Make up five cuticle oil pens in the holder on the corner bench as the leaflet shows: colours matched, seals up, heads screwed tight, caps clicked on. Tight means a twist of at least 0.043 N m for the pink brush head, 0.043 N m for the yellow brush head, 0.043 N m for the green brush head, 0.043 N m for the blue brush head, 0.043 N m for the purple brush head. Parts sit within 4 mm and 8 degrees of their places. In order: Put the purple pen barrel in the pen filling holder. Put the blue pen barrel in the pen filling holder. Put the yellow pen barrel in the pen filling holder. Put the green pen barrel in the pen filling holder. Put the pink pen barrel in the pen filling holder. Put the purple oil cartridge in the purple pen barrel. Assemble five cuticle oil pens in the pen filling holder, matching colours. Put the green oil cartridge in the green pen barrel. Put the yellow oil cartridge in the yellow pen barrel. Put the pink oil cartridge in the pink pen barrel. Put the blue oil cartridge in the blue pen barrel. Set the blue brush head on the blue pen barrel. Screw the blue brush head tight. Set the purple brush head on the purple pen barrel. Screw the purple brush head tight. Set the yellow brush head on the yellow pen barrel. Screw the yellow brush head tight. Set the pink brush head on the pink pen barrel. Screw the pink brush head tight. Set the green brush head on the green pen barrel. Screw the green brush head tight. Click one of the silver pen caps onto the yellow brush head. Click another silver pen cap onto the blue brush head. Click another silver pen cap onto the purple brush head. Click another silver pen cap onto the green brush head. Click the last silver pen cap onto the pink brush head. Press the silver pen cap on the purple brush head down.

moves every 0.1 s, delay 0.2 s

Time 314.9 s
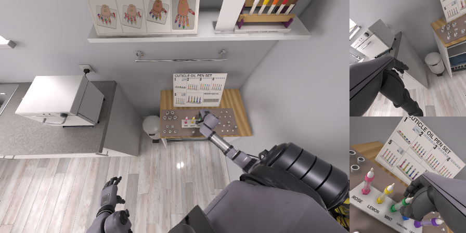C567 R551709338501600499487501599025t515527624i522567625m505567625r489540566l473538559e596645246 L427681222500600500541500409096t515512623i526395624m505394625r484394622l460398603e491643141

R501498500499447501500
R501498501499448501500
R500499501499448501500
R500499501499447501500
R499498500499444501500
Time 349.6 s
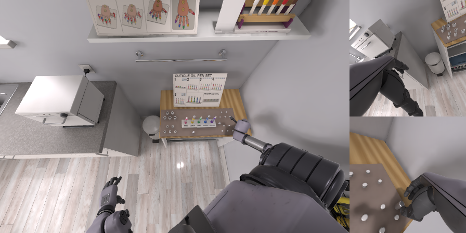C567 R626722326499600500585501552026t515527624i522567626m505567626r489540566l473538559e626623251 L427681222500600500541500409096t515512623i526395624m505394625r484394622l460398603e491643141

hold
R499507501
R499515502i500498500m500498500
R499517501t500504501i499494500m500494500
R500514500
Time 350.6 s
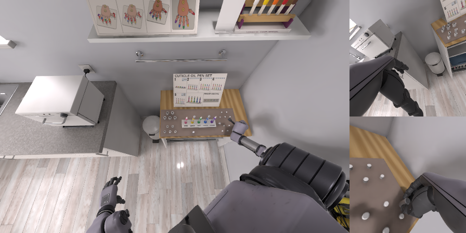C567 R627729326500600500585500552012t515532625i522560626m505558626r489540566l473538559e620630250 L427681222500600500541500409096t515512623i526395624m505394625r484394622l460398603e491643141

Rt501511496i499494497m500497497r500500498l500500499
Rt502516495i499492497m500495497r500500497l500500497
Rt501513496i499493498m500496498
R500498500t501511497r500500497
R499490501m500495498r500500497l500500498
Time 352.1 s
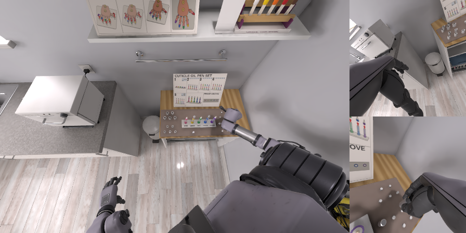C567 R602703338500600500585500553009t515534624i521559626m505557625r488542557l472540551e623626258 L427681222500600500541500409096t515512623i526395624m505394625r484394622l460398603e491643141

R458481499
R467487500
R477493501
R488498501t502513497i499491497m500495498
Rt502511497i499492497m500496498
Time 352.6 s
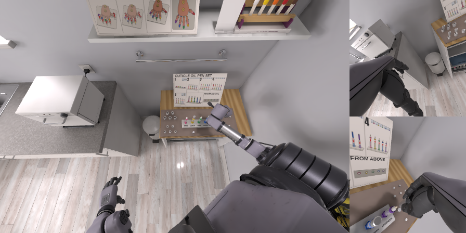C567 R581693338500600500585500553009t515534624i521559626m505557625r488543556l472540551e608638257 L427681222500600500541500409096t515512623i526395624m505394625r484394622l460398603e491643142

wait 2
R500500500
hold
R500500500501500500500
R500502500502500500500
R501505499502500501500
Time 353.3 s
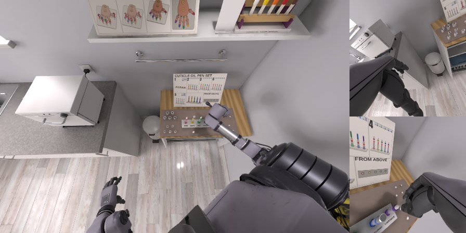C567 R579692339500600500585500553009t515533625i521558626m505557625r488543556l472540551e604640257 L427681222500600500541500409096t515512623i526395624m505394625r484394622l460398603e491643141

R501507499502500501500
R500509500
R499511500
R500512500
R500510500
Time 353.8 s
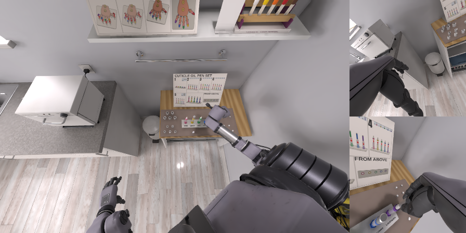C567 R579695338499600503585499553009t515533625i521558626m505557625r488543556l472540551e604641255 L427681222500600500541500409096t515512623i526395624m505394625r484394622l460398603e491643141

R500508500
R500507500
R501505500
R500502500
hold
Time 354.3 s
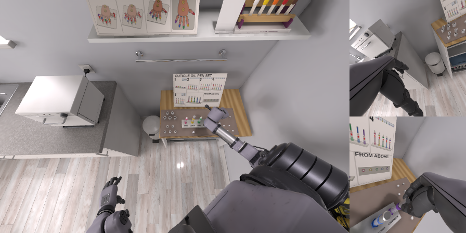C567 R579700338499600503585499553009t515533625i521558626m505557625r488543556l472540551e601642254 L427681222500600500541500409096t515512623i526395624m505394625r484394622l460398603e491643141

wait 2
R500502500t501516495i499490497m500494498
R500504499t502519493i499489496m500493497
R500505499
R500506499
R500507498t503521492i499487495m500491496
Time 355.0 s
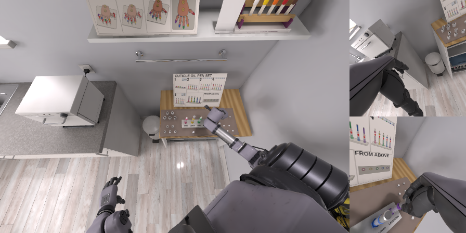C567 R579702338499600503585499553009t514534624i521558626m505557625r488543556l472540551e600643253 L427681222500600500541500409096t515512623i526395624m505394625r484394622l460398603e491643141

R500508497t503523491i499486494m500490495
R500510496t504526490i499485494m500489495
R500510496m500490495
R500508497m500491496
Ri499484494
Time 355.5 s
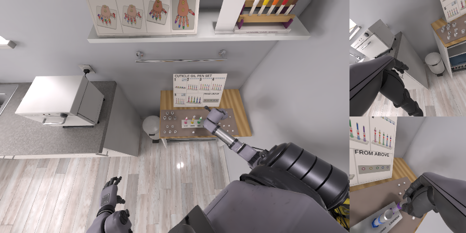C567 R578707340499600504585499553007t514534624i521558625m505555624r488543556l472540551e598647255 L426686224500600500540500409096t515512623i526395624m505394625r484394622l460398603e489647144

hold
hold
R500507497
R500508497
R500509497
R500509497
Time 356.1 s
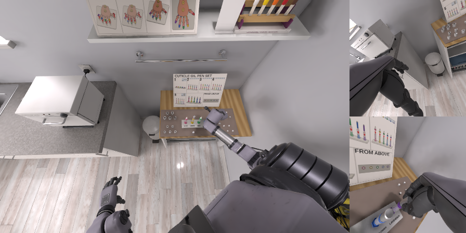C567 R578708340499600504585499553007t514535624i521559626m505555624r488543556l472540551e598647255 L426686224500600500540500409096t515512623i526395624m505394625r484394622l460398603e489647144

hold
R500508496m500493497
hold
hold
hold
R500504499
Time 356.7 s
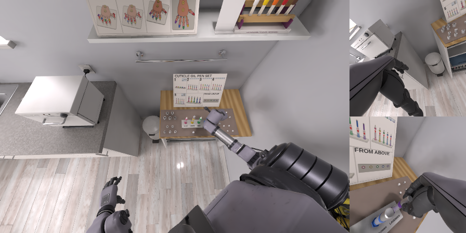C567 R578709340499600504585499553007t514535624i521559626m505554624r488543556l472540551e597647254 L426686224500600500540500409096t515512623i526395624m505394625r484394622l460398603e489647144

R500501500t503519493i499487495m500495498
R500501500500499500500t501506498i500495498m500498499
R500501500500498500500t500499500i500500499m500500499
Ri500501500m500501500
R500501500t500499500
Rm500502500
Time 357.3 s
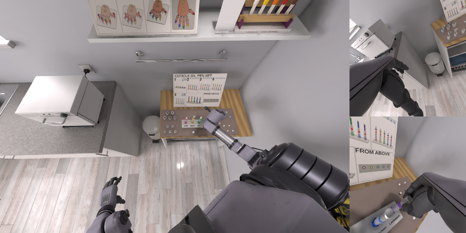C567 R579704338499600504584499554009t514534624i522560626m505555624r488543556l472540551e600643252 L427681222500600500541500409096t515512623i526395624m505394625r484394622l460398603e491643141

Rt500498500i500502500m500503500
Rt500494499i501506499m500510500r500499503l500499502
Rt501491500i501508499m500511501r500497506l500499504
Rt501498500i500501500m500504501r500497507l500499504
R500500500500501500500t501498500i500501500m500503501r500498506l500499505
